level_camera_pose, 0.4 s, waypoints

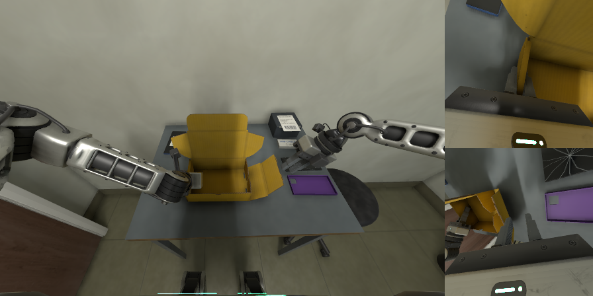R 224 415 285, -48 88 0, 88 48 -3, 28. L -120 486 294, -1 79 61, 100 0 2, 9. Base. Head 0 48. Camera 1312, 0 74 67, 100 0 0
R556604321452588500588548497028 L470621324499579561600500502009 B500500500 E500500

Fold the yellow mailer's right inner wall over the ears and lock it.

R554614322447585500585553501028 L470623323499580560600500502000
